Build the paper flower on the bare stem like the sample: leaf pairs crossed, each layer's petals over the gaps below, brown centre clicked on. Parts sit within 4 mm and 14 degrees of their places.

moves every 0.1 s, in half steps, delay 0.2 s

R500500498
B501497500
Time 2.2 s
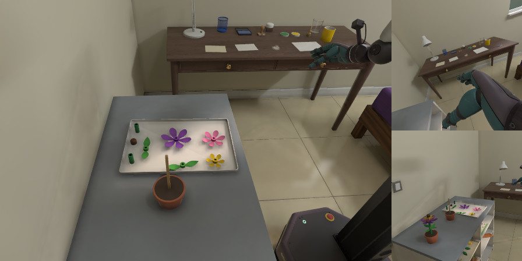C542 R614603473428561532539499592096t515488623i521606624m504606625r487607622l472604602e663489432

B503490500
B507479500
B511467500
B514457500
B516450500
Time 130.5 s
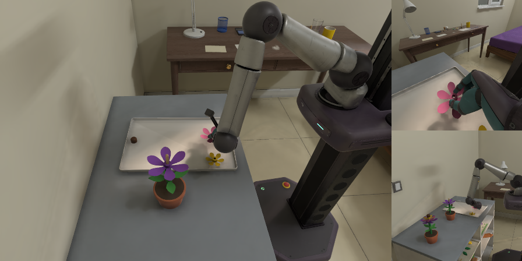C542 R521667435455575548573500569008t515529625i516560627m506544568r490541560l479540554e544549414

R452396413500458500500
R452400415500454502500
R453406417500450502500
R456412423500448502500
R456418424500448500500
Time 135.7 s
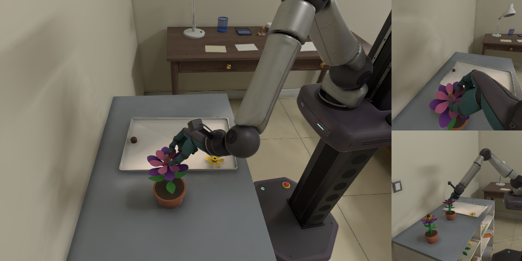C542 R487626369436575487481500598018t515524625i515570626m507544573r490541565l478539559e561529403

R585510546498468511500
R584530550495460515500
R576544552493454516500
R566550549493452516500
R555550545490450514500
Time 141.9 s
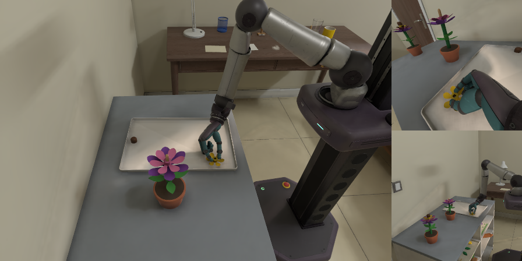C542 R522675411529568433408500461008t515530625i515562626m507544574r490541566l479539559e544556450

Rt501508498i501493498
Rm500500497r500500497
Rm500500497r500500497l500500498
hold
Rm500500497r499501498l500501498
hold
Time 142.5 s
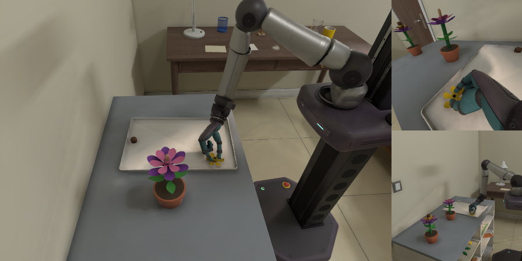C542 R522675411529568433408500461007t515531624i515562626m507544570r490541561l479540556e544556450

hold
R500480498
R499460494
R495428485500508500500
R489402473500518500500
R485384464500528500500
R482378456500538500500
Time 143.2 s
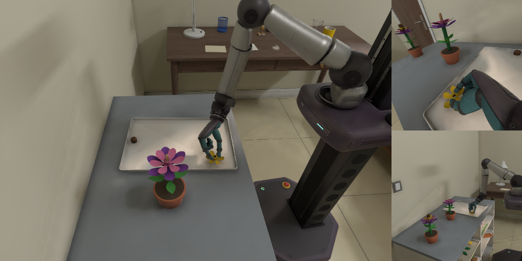C542 R521671410529568433408500461008t515531624i515562626m507544568r490541560l478541554e545552449

R480386455500544500500
R480398455500548500500
R478410457498548500500
R479420459498548500500
R479426461498550500500
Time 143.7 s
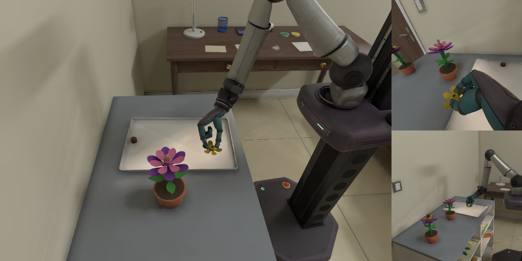C542 R516649402512568428401500484007t515531624i515562626m507544568r490541560l478541554e557531442

R479432463500550500500
R477434463500550500500
R475438462500550500500
R472438458500550500500
R468440457500550500500
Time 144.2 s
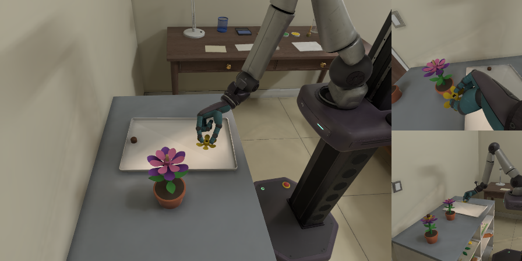C542 R511635395488568428401500517007t515531624i515562626m507544568r490541560l478541554e569518432

R461440452500552500500
R452440448498552500500
R438442438498550500500
R427448430498548500500
R418464425498544500500
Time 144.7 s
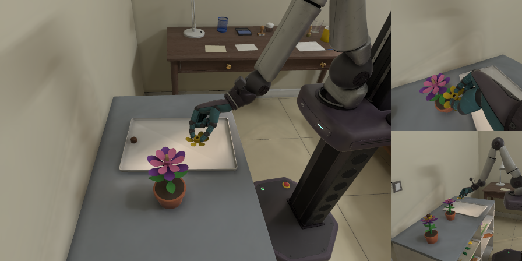C542 R503624386465568436412500548007t515531624i515562626m507544568r490541560l478541554e581511417

R415482424498538500500
R429498431498528500500
R449504442500520500500
R471504464
R487502482
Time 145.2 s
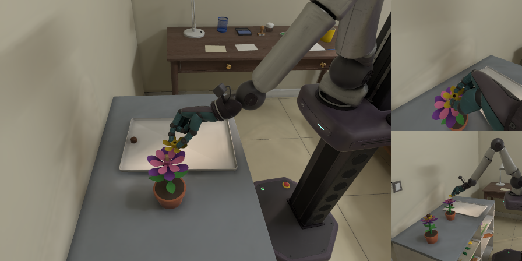C542 R487618373449568447429500570007t515531624i515562626m507544568r490541560l478541554e585514396

hold
hold
hold
hold
hold
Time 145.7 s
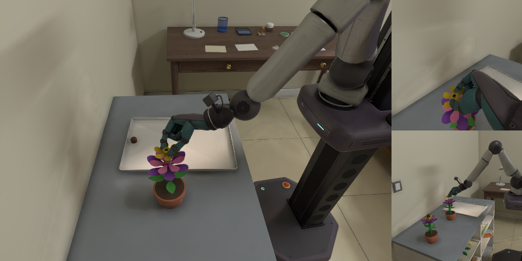C542 R483618368446568450432500574007t515531624i515562626m507544568r490541560l478541554e584517390

hold
R503498506
R501498508
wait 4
R504504501
R504512499
R504520499
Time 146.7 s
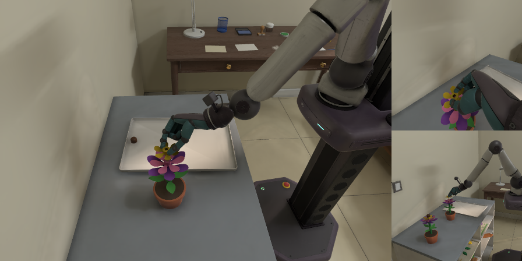C542 R483618369446568450432500574007t515531624i515562626m507544568r490541560l478541554e584517390

R502528502
R502536502
R503540504
R502532502
hold
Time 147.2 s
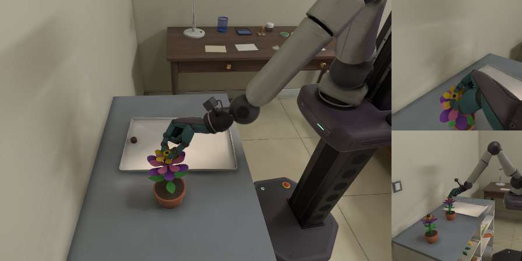C542 R483622368446568450432500574007t515531624i515562626m507544568r490541560l478541554e582519389

hold
hold
hold
hold
hold
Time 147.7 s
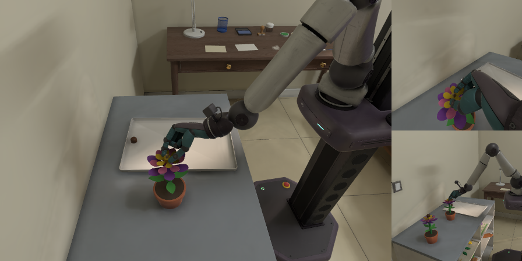C542 R483626368446568450432500574007t515531624i515562626m507544568r490541560l478541554e579521388

R502500502
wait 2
Rt500503499i501496499
Rt500499500i500499500
Rt500498500i500502500
Rt500496500i499504500
Rt500491500i499510499m500500502r500500502l500500501
R502498502t500492500i500509499l501499503
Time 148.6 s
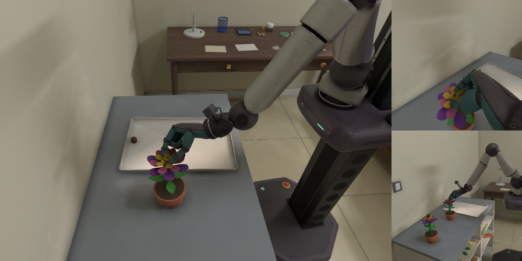C542 R483627368446568450432500574010t515529624i515564626m507544568r490541560l478541554e579521388

Rt500495500i500505500l501498503
Rt500499500m500500502r500500502l501499503
Rm499499504r500500502l500500502
Rm499499504r500500502l500500502
Rm500500502r500500502
Rm500500502
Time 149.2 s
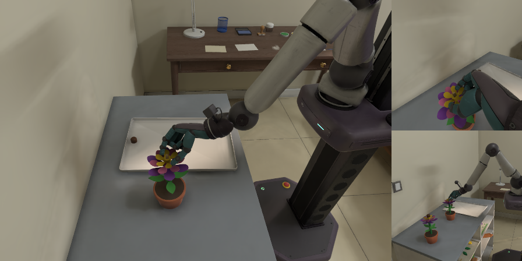C542 R483627368446568450432500574021t515522624i515572626m506543572r490541563l479539558e579521388

Rr500499501
Rm500500501r500499501
hold
R507490507t500501500i500499500
R517476515
R525464526
R528456532
R521460547
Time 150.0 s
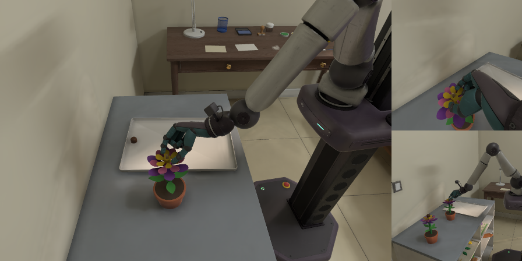C542 R484625369446568450432500574020t515523624i515572626m506543574r490540566l479539559e580520389

R508468570
R491486597498502502500
R475506620495504505500
R462530631494504509500
R452550630490506512500
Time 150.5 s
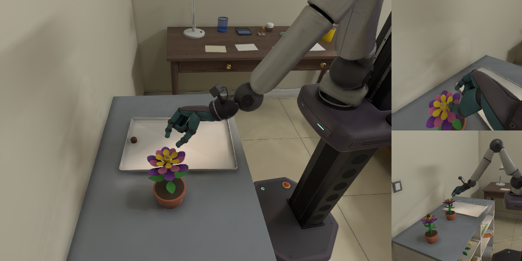C542 R486619381445568450433500574020t515523624i515571626m506543574r490540566l479539559e584514397

R447568623490506512500
R441580616490508510500
R440590608491508508500
R437596601495508505500
R436600597500508500500
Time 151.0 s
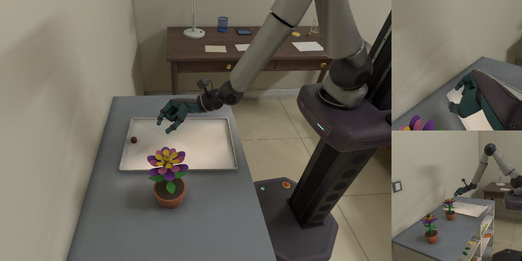C542 R476630404439561449436500577020t515523624i515571626m506543574r490540566l479539559e567521411

R436602595503508495500
R433602593507508493500e430594529
R431600593508508488500
R431596591508508488500
R433592591508506488500
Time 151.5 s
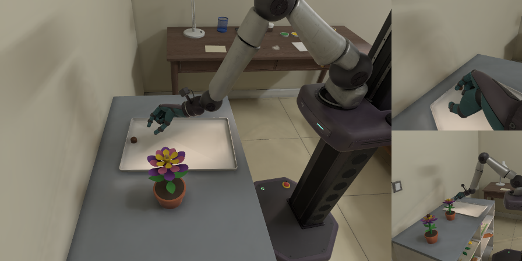C542 R463649423437562453440500580020t515523624i515571626m506543574r490540566l479539559e550538420

R440580586
R451564570505502495500
R468542550
R483522529
hold
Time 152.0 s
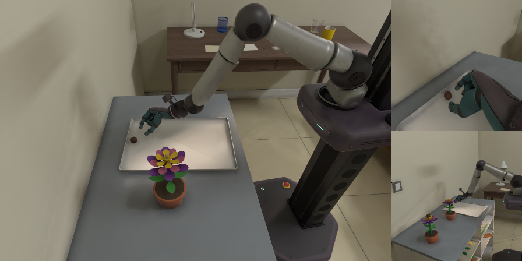C542 R451666439440568457442500582020t515523624i515571626m506543574r490540566l479539559e541555428

R499502504500502500500
hold
hold
hold
R493506495
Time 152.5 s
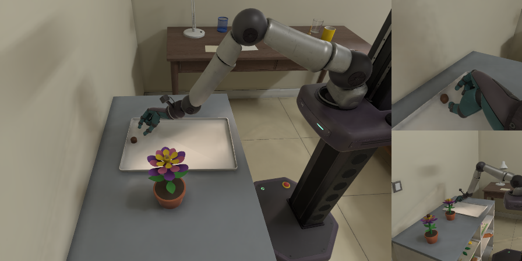C542 R449668441440568458443500582020t515523624i515571626m506543574r490540566l479539559e539559430

R484514489
R472522479
R467528473
R467528473
R470526477
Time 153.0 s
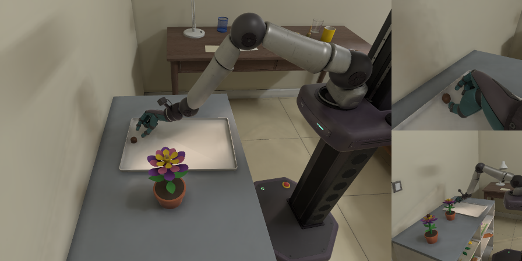C542 R446670439440568458443500582020t515523624i515571626m506543574r490540566l479539559e539561428

R474520482
R483514487
R490508492
hold
hold
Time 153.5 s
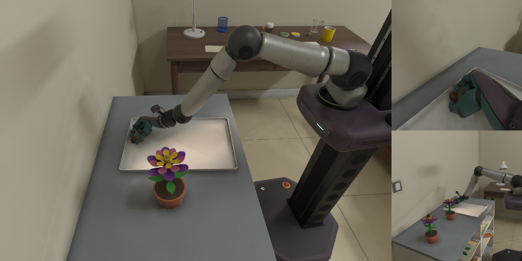C542 R441675435440568458443500582020t515523624i515571626m506543574r490540566l479539559e537568425

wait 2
Rt500505500i500494500
hold
Rt500505500i500493500
Rt500505500i500493500
Rt500500499i500497499
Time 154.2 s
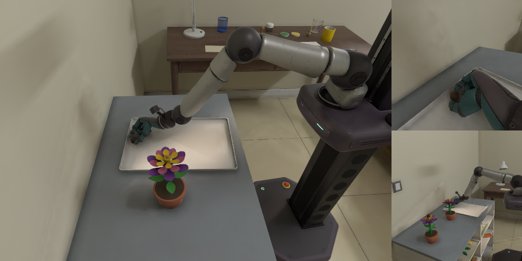C542 R440675435440568458443500582014t515526624i515568626m506543574r490540566l479539559e536569424

Rt500505499i501494498m500500499r500500499l500500499
Rm500500497r500500497l501500498
Rt500507499l501500497
Rm500500497r500500497
Rm500500497r500500497l500501498
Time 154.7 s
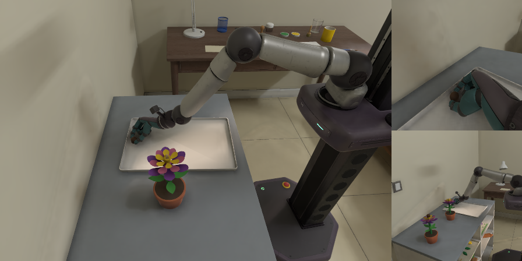C542 R440675435440568458443500582012t515527625i515564625m506543573r490540565l478539559e536569424

Ri500495499m500500497r500501498l500501498
hold
hold
R505480495
R510458488
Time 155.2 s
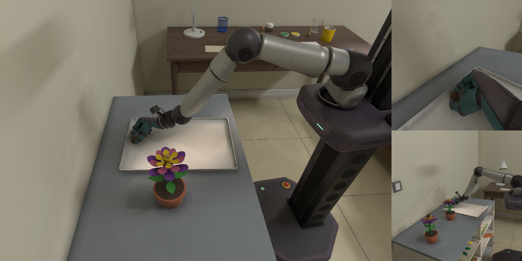C542 R440675435440568458443500582012t515528625i515564625m507543569r490541561l479540555e536569424

R521428470500498500500
R532406450500496500500
R545394431500494500500e542396448
R553390420500492500500
R559392410500488500500
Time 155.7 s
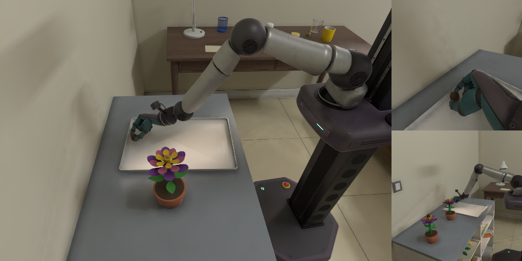C542 R443667431440568458442500582012t515528625i515564626m507543568r490541561l479540555e539561422

R563394408500486500500
R564396405500484500500
R564398403500482500500
R564400401500480500500
R566402401500478500500
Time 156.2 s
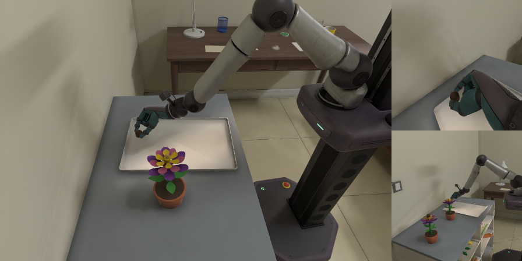C542 R453647415443568454437500577012t515528625i515564626m507543568r490541561l479540555e550540412

R567406399500478500500
R569408398500480500500
R571414394500482500500
R572424392500484500500
R572442392500486500500
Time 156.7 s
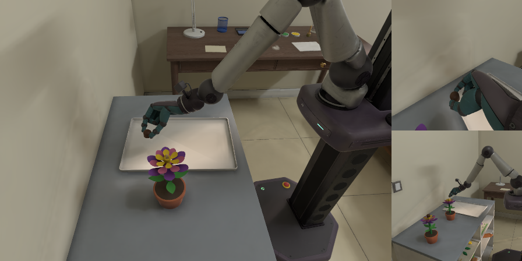C542 R466628395450568447427500568011t515528625i515564626m507543568r490541561l479540555e565524407

R569462394498488500500e569474445
R559486410e549488447
R546500429500494500500e532498454
R529506456e517502471
Re507502484
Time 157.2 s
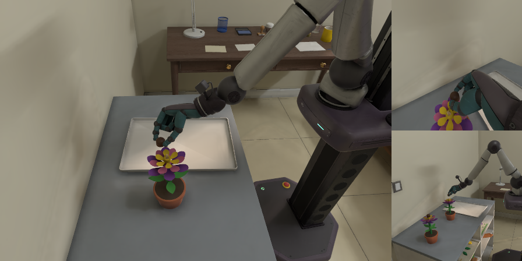C542 R479618374455568442421500562011t515528625i515564626m507543568r490541561l479540555e580516398

hold
hold
hold
R504504501
R505510503
R505518503
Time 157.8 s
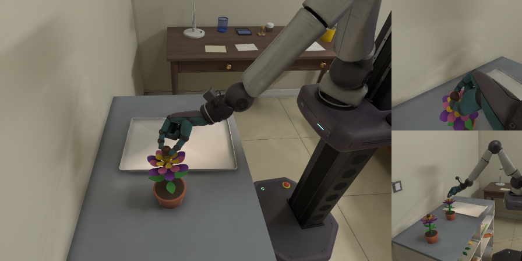C542 R482619369456568442420500560011t515528625i515564626m507543568r490541561l479540555e582516394

R503520504498500500500
R502520502
R502516502
R503510504
hold
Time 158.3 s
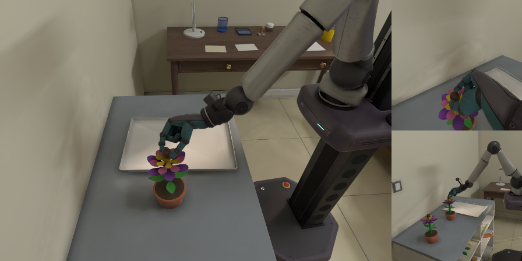C542 R483622368456568442420500560011t515528625i515564626m507543568r490541561l479540555e580518394

hold
R502500502
hold
hold
Rt501505499i501496499m500500499r500501499
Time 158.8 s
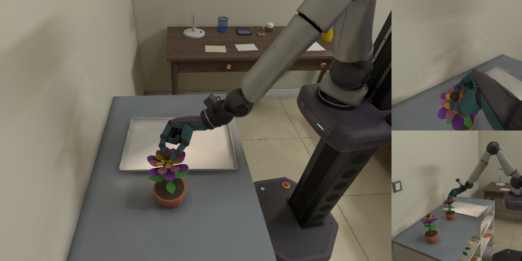C542 R483623369456568442420500560011t515528625i515565626m507543568r490541561l479540555e579518394

Rt500501500i500499500r500500499
Rt500499500i500501500m500500501r500499500
Rt500496500i500503500m500500501r500500501
Rt500495500i500505500
Rt500494500i500507500m500500502r500500502l500500502
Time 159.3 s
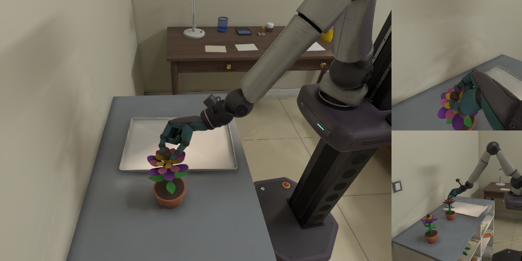C542 R483623369456568442420500560012t515527625i515566626m507543568r490541560l479540555e579518394

Rt500497500i500505500m500499503l500499503
Ri500502500m500500504r500500502l500499504
Rm500500504r500500502
Rr500500502
Rr500500502
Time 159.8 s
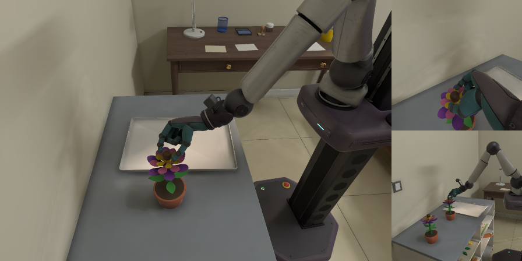C542 R483623368456568442420500560021t515522625i515573626m507543571r490541563l478539558e579518394

Rr500500502
R500494502
R502482502
R504466501
R510460498
R517462495
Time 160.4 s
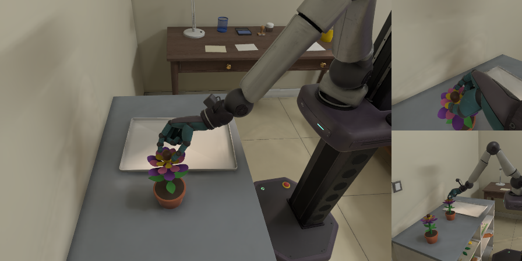C542 R483623368456568442420500560021t515522625i515572626m507543574r490541566l478539559e579518394

R524472488
R529484483
R526496485
R522506488
R513512496
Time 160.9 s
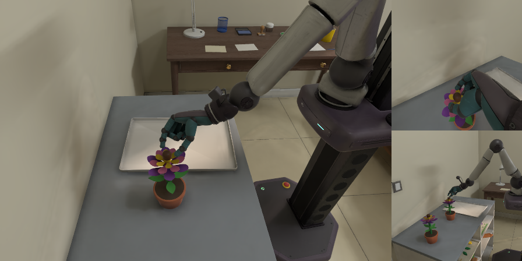C542 R486617367456568442420500560021t515522625i515572626m507543574r490541566l478539559e585515394

R508514499
R504514501
R502514502
R502512502
R502514502
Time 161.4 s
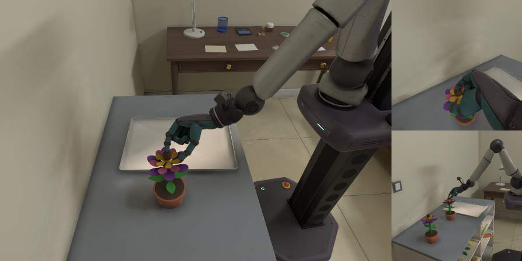C542 R488619365456568442420500560021t515522625i515572626m507543574r490541566l478539559e586515392

R502516502
R502518502
Ri498500499
R504516499
hold
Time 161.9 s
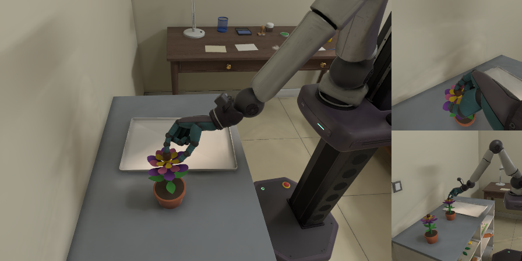C542 R488619365454567442421499561021t515522625i517571626m507543574r490541566l478539559e584516392

Ri497501500
Ri496501501
hold
R506512501t500495500i496507501
R513504506i496508500
R521490515i496509500
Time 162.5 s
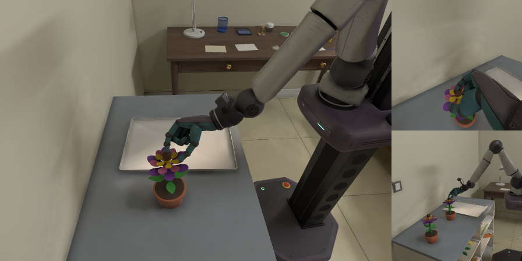C542 R488619365454567442421498561021t515521625i516571625m507543574r490541566l478539559e584516392

R538468532497500496500i496508500
R555448549494500499500i496506500
R569430557489500506500i500501500
R573426558485500509500i501497500
R564438550487500508500i502496500
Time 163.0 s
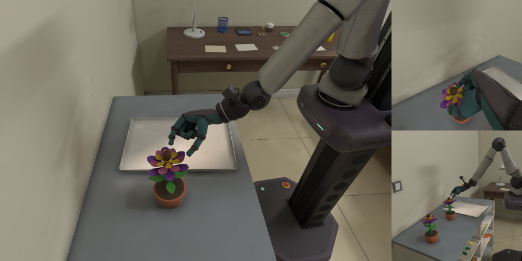C542 R494615369455567441420500560030t515517625i513581626m507543574r490541566l478539559e588512396

R549452538491500508500
R531472525
hold
R507494507
hold
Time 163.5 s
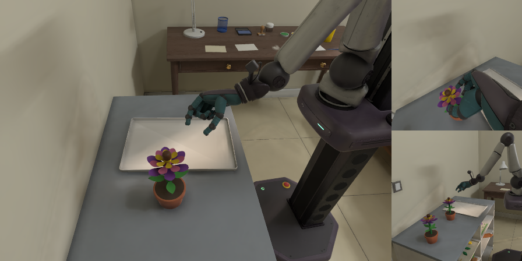C542 R504605377452560437420500561029t515516625i515577626m507543574r490541566l478539559e600504409

hold
hold
hold
hold
hold
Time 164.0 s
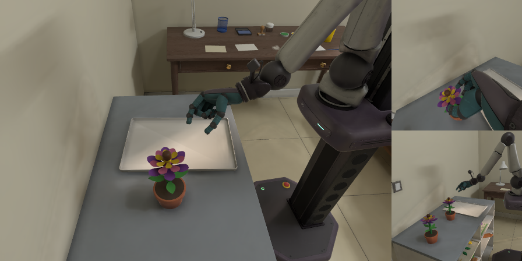C542 R504604377451560437420500561029t515516625i515577626m507543574r490541566l478539559e601504410

hold
hold
hold
hold
hold
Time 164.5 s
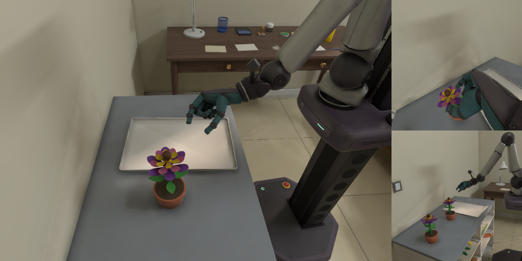C542 R504604377451560437420500561029t515516625i515577626m507543574r490541566l478539559e601504410

done
